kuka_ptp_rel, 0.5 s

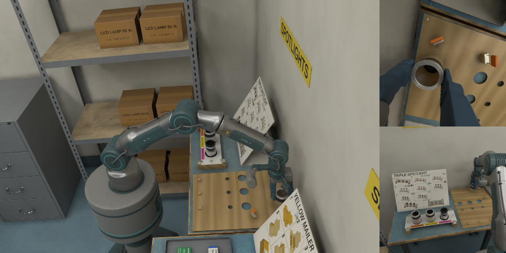R joints 17 51 67 0 62 -104, 690 -202 54, -1 1 -100, -100 6 1, 60. Torso joints 101. Base. Camera 389 -1159 1183, -2 80 -60, 99 -5 -10

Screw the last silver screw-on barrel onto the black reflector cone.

PTP_REL {A1 -0.39, A2 -4.59, A3 -1.41, A4 -0.16, A5 5.95, A6 -5.54}
GRIP(51.4)
